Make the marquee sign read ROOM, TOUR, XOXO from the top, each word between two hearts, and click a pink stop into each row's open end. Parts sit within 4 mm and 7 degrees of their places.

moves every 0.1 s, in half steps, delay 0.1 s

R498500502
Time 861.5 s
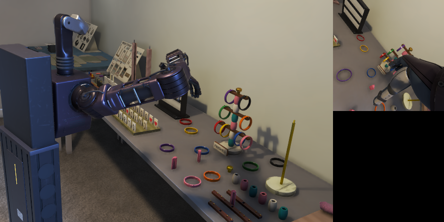C520 R526608599500600500571500571081t513490603i518589604m503590605r489590602l476588586e508570514

Rm500499500
Ri498500500m500484499r500491501l500498501
R498498500i496500500m500463488r500464495l502480506
Ri496500500m501453468r502446473l505455497
Ri497500500m502465463r502457456l506449473
Rl503468461
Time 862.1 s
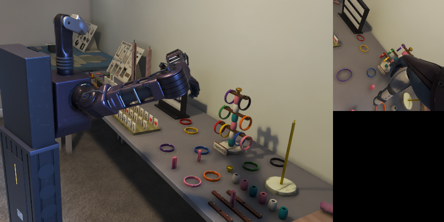C520 R526608598500600500571500571064t513490603i514589604m504545584r490542587l479553589e508570514

Rl502490471
Rm500499494l500500486
Rr500500496l501500495
R498496502m500500497r500500498l500500498
R498490502r500500498l500500499e500490500
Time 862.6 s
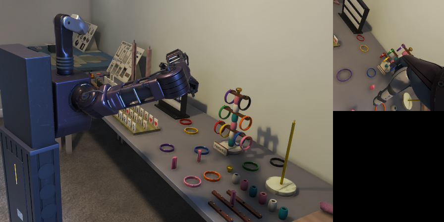C520 R526608598500600500571500571060t513489603i513589604m505536563r491533558l482533551e508570514

R498478502r500500499e500480498
R498468502e500468498
R498460500e500462498
R498450500r500501499e500456498
R498440502e498450500
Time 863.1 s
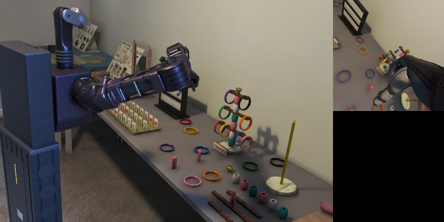C520 R526601598500600500571500571061t513489603i513589604m505536563r491533556l482533550e508564514

R498446502e498452500
R498454502e500458498
R498456500e500458498
R498456500e500458498
R498452502e500456498
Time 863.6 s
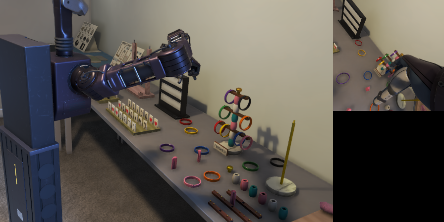C520 R526588598500600500571500571061t513489603i513589604m505536563r491534556l482533550e507552514

R498452502e500454500
R498454502e500456498
R498454502e500456498
R498454502e500456498
R498456502e500456498
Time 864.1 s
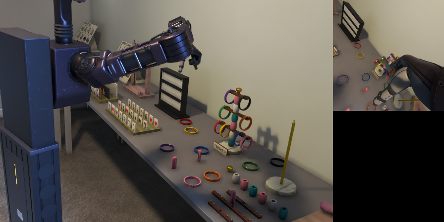C520 R526576598500600500571500571061t513489603i513589604m505536563r491534556l482533550e507540514

R498456502e500456498
R498452500e500454498
R498450500e498452498
R496452501e500456498
R496456501e500458498
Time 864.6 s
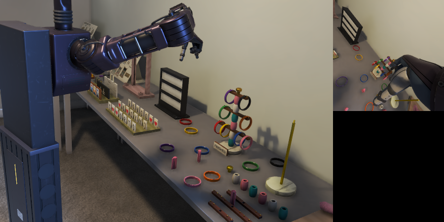C520 R527565598500600500571500571061t513489603i513589604m505536563r491534556l482533550e507528514

R498456502e500458498
R498454502e500456498
R498456502e500456498
R498462502e500458498
R498472500e501466496
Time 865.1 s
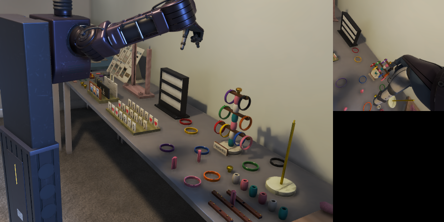C520 R526554599500600500571500571061t513489603i513589604m505536563r491534556l482533550e507517514

R498482500e501478496
hold
hold
hold
hold
hold
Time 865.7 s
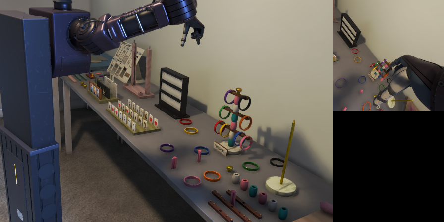C520 R527551598500600500571500571061t513489603i513589604m505536563r491534556l482533550e508512514

R496498501
R495500503
R495506507498498500500
R494512513498494498500e506508509
R491516517498492498500e508512510
R490522521496492499500e511514516
R487528524496490499500e513516521
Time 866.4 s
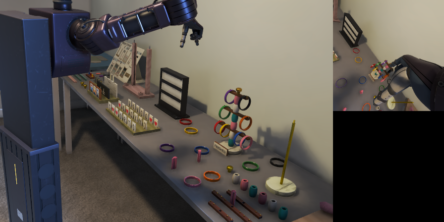C520 R526553600501600499569500573061t513489603i513589604m505536563r491534556l482533550e509513516

R483534527496488499500e514520521
R478540531498484498500e516526523
R475542534498482500500e517530528
R473548538498482500500e519536532
R468554539498482502500e518540534
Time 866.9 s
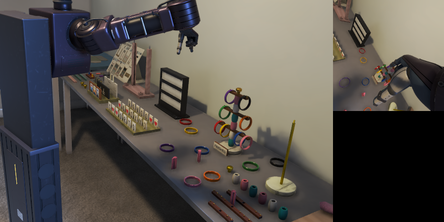C520 R522562607502600496560502580061t513489603i513589604m505536563r491534556l482533550e512518522

R462558540500480502500e519548532
R456562539501478504500e517554532
R450566538503478505500e515562531
R444566539505478507500e513570531
R440566538506478509500e509574530
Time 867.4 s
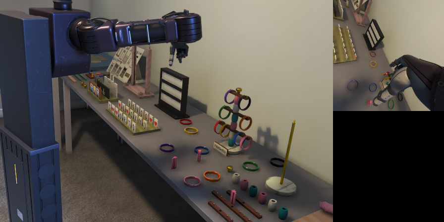C520 R512577617500600496544504590061t513489603i513589604m505536563r491534556l482533550e517530532

R435568535508478510500
R431568530510480512500
R428566527514482515500e494602513
R429562524515486517500e485626505
R430560518515488517500e478620500
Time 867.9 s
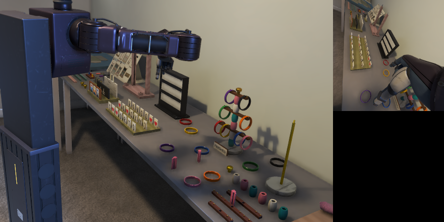C520 R496594626491600503527500596061t513489603i513589604m505536563r491534556l482533550e518549539

R431556512515492517500e470604495
R433554508517496519500e464602487
R440552503517500519500e455602480
R445548498515502519500e448598472
R452546493515506517500e439592466
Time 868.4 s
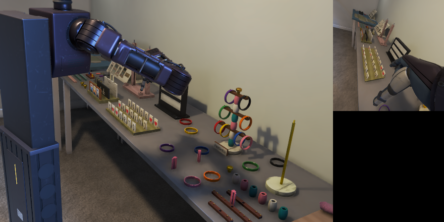C520 R479609629474595515522490597061t513489603i513589604m505536563r491534556l482533550e510577537

R460546487513512517500e433586457
R467546480511516516500e427580452
R474546473510518514500e423570445
R481548468508520512500e419560442
R487550461504522511500e415550440
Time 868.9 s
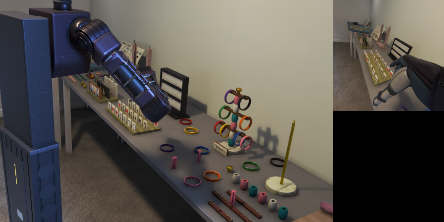C520 R470620626463588529534484593061t513489603i513589604m505536563r491534556l482533550e493598527

R492550454501524508500e414540437
R495550448497524506500e416530438
R498550443495524505500e416522438
R501550439493524503500e420512439
R502550433492524501500e422504439
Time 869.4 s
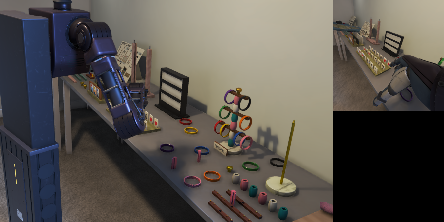C520 R469632614464586537553486584061t513489603i513589604m505536563r491534556l482533550e472607511

R502546431490522500500e425496444
R500542431488520500500e430490449
R500538431486518497500e436486452
R502534433487516496500e443484457
R501530437487514496500e448482462
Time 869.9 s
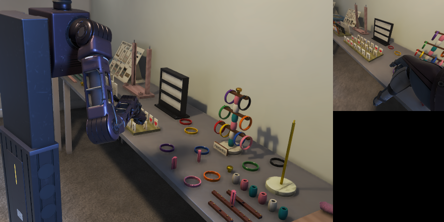C520 R470643596470589536568493573061t513489603i513589604m505536563r491534556l482533550e453606497

R501526441486512497500e455480467
R497522449488512498500e460482472
R498518455491510496500e468484476
R499514463491506496500e475486481
R499510471492504499500
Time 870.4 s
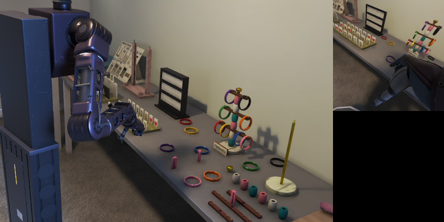C520 R470650581476593529575498566061t513489603i513589604m505536563r491534556l482533550e442601489

R499506482494504499500
R499504492
hold
hold
hold
hold
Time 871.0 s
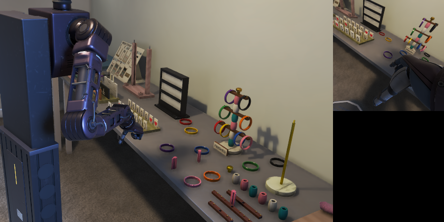C520 R470651576478594526577500564061t513489603i513589604m505536563r491534556l482533550e439600487

hold
R499500504
hold
R499500504
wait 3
B502503499
B505508497
B509515495
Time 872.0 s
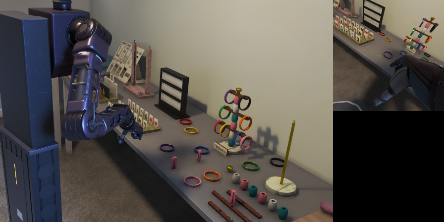C520 R470651577478594527577500564061t513489603i513589604m505536563r491534556l482533550e439600488

B513522493
B518528491
B522534489
B525539488
B528544486
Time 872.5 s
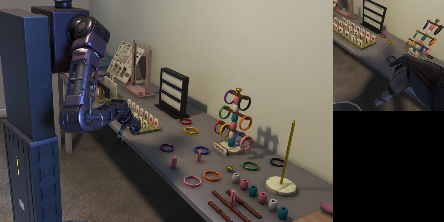C520 R467651592479594527579500561061t513489603i513589604m505536563r491534556l482533550e434600502

B531548484
B533552483
B535555483
B537558482
B537558481
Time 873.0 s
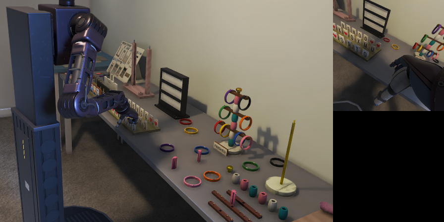C520 R462651620481594528583500556061t513489603i513589604m505536563r491534556l482533550e424600531

B538559480
B538559481
B538559481
B536557482
B535554482
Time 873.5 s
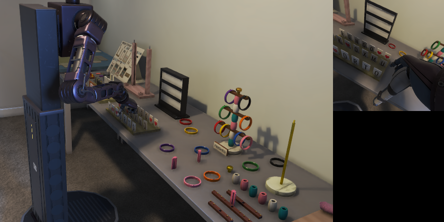C520 R460651653483594530587500550061t513489603i513589604m505536563r491534556l482533550e415600567

B533551483
B530548484
B527543487
B524538488
B521532489
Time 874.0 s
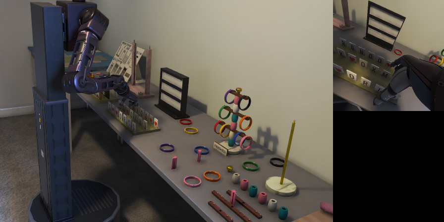C520 R459651678485594530589500545061t513489603i513589604m505536563r491534556l482533550e409600597

B517527491
B513521494
B509515496
B505507497
hold
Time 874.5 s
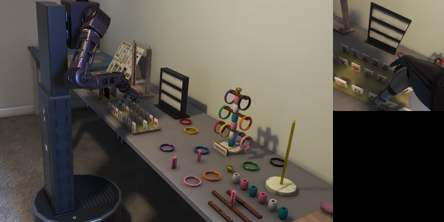C520 R459651692486594531591500543061t513489603i513589604m505536563r491534556l482533550e407600613

hold
hold
hold
hold
hold
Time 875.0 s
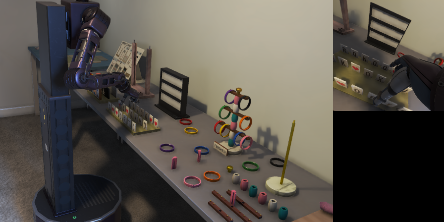C520 R460651692486594531591500542061t513489603i513589604m505536563r491534556l482533550e407600613

hold
hold
R487502516t500511501i500489501
R472506533t500512501
R451512556t500514501i500486501
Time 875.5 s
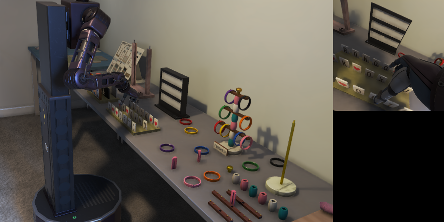C520 R458652693486594531591500542051t513495604i513582605m505536563r491534556l482533550e406600614

R436518570t500512500i500487500
R431526575t500512500i500487500
R436532570t500512500i500489500e450514560
R454536551t500510500i500488500e482510533
R474534530t500509500i500489500e504508513
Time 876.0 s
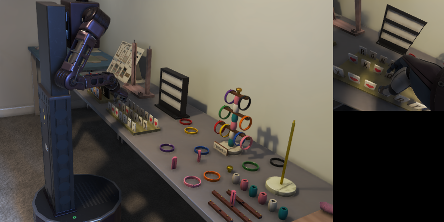C520 R443658710486594531591500542023t513514605i513563605m505536563r491534556l482533550e392605629

R492524513t500509500i500495500e514506499
R497514504t500501500e515504495
Rt501507498i501490498m500500499r500500499l501500499e511502494
R500502502t500504500i500497500m500501500r501500500
Rt501510497i501491497m500500499r500500499
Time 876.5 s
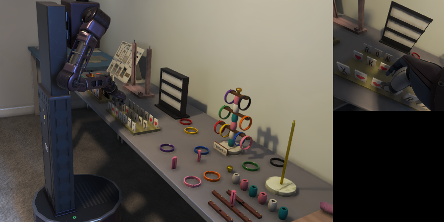C520 R441662712486594531591500542008t513524604i513551605m505536562r491534555l482533550e394607630

Rt499501501i499503501m500500501r500500501
hold
R502506502t499497501
R502518500
R500528500
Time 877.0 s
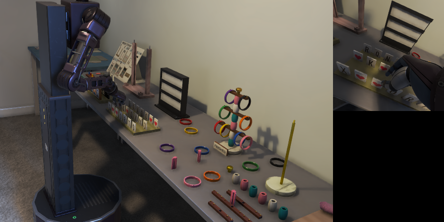C520 R441663712486594531591500542006t512526604i513553606m505536563r492534556l483533550e395607630

R500534502
R500536502
R500532502
R500522502t500505500i501494500
R502514502
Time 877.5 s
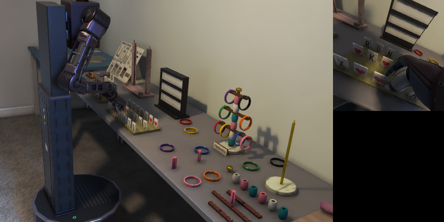C520 R441671712486594531591500542006t512526604i513553606m505536563r492534556l483533550e395608632

Ri501493500
Rt500504500i501493499
Rt500504500
Rt500502500i500497499
Rt501504498i501495498m500500499r500500499
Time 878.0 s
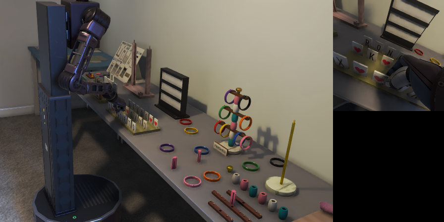C520 R441672712486594531591500542000t513531605i514545606m505536563r492534556l483533550e395608633

R500498502t501506497i501493497m500500497r500500497l500500498
R500484502
R500464502t501507498m500500497l500500498
R500440502i501494498m500500497r500500498l500500498
R504426503r500500498
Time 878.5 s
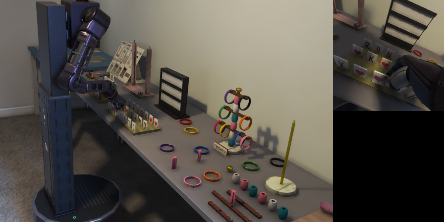C520 R441667712486594531591500542000t513531604i514544605m505537559r492534553l482533547e395608632

R518426501m500500497r500500498l500501498
R541434499
R571446499502502500500t500506498i501493498m500500498r500501498
R594456497
R607464495e601518494
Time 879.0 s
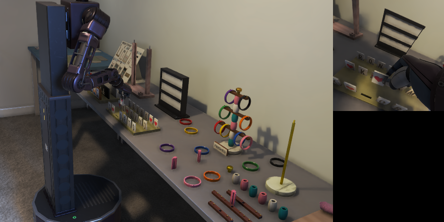C520 R451651711486594532591500542000t512532604i514544606m505537556r492534550l482534545e400608629

R609468495500502500500e607512495
R609470495e602506498
R609468495502502500500
R609468495502502500500
R609468495
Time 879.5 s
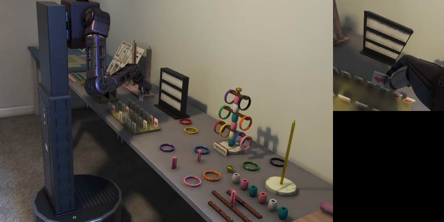C520 R478642709486593533591500541000t512532604i514544606m505537555r492535550l482534545e426611628

R611468494500502498500
R609468493
R609468495502502500500
R608468499502504500500
R609468506
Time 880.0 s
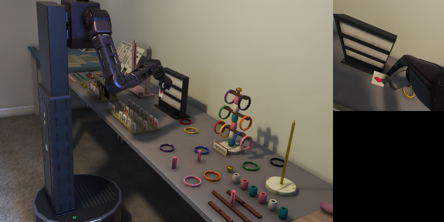C520 R506634708486593534592500539000t512532604i514544606m505537555r492535550l482534545e448607631

R607470515
R601474529
R589478537
R568484537
R545490531
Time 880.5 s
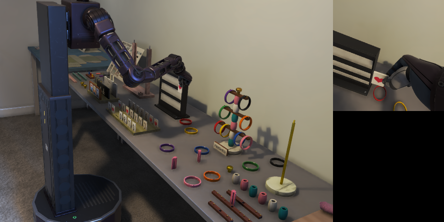C520 R532628713486593535592500539000t512532604i514544606m505537555r492535550l482534545e467601642

R525494521
R512496512
hold
hold
hold
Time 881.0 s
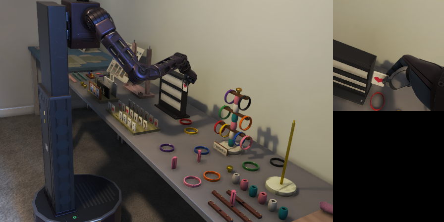C520 R537627717486593535592499538000t512532604i514544606m505537555r492535550l482534545e472599649

hold
hold
R496498499
hold
R496498499
Rt502506498m500501499r500501499l500501499
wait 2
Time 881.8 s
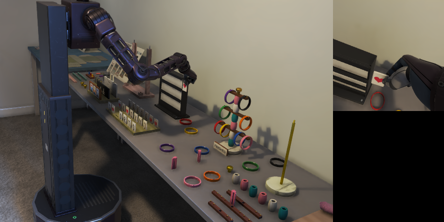C520 R537627717487593535592499538000t512532604i514544606m505537555r492535549l482534545e472599649

R495498505505504497500
R492496509507506493500
R490496512
R489496514
R491498515
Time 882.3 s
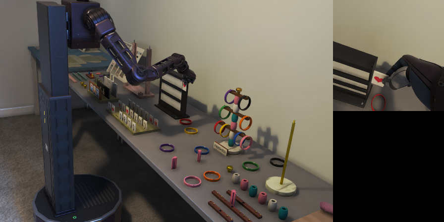C520 R536627718490592538593495536000t513532604i514544606m505538555r492535549l482535544e470601649

R492498513
R492498509
hold
R498500502
hold
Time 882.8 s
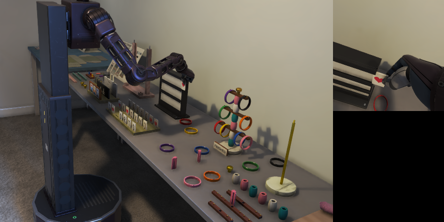C520 R535626721490592538593495536000t513532604i514544606m505538555r492535549l482535544e469601650

hold
hold
R492498511
R486498520
R483500525
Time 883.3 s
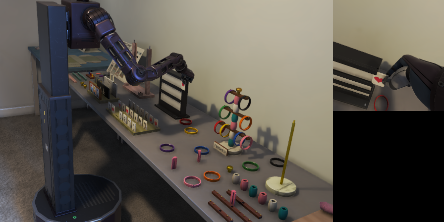C520 R534627722490592538593495536000t513532604i514544606m505538555r492535549l482535544e469601650

R485500524
R491500515
R495500507
hold
hold
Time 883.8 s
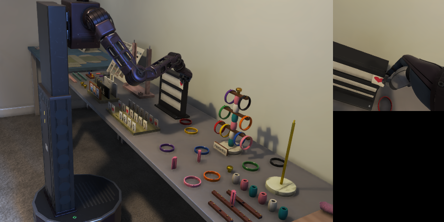C520 R532627726490592538593495536000t513532604i514544606m505538555r492535549l482535544e468602653

Rt501505499i501495499
R498502502t500502500i500498500
Rt500499500i500501500
Rt500497500i499503500
R498500500t500495500i499506500
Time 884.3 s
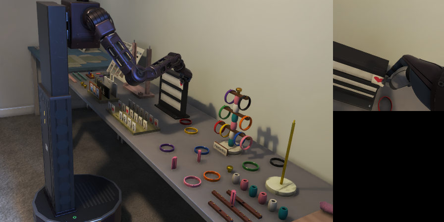C520 R532627726490592538593495536000t513530605i514544606m505538555r492535549l482535544e468603653

R501500496t500493499i498512499m500499503r500500502l500499502
R508498481t500496500i498514499m500500505r500500503l500499503
R512498466t500499500i499508498m500500505r500500503
R493504452i500502500m500501503l500500502
R465510447i500498500m500500502r500500502
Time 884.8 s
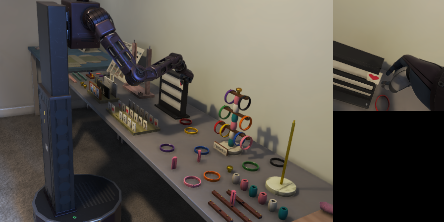C520 R534627721490592538593495536009t513524604i513556605m505537559r492535552l482534547e469602651

R430518447t500501500l500500501
R408524449m500500501l500500501
R395532454i500499500m500500501r500498502l501499502
R389536459498498502500r500499501l500500501
R391538462498496502500r500499501l500500501
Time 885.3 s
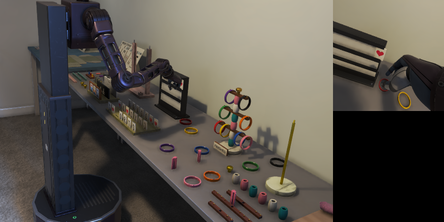C520 R517632709491592538593495536007t513525604i513554605m505537561r492535554l482533549e455606634

R393540464498496502500m500499501r500500501l500500501
R393542464496496501500
R394540466495496503500
R392540466495496503500
R394540466498496502500
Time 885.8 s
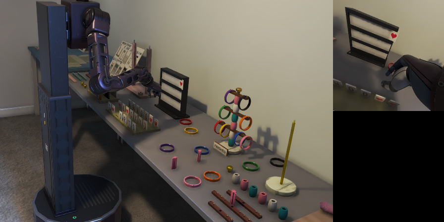C520 R487643698488593535592497539007t513525604i513553605m505536562r492534555l482533550e432606621

R394540466498496502500
R396542467498496502500
R402548468496496501500
R414550472
R440548481498498502500
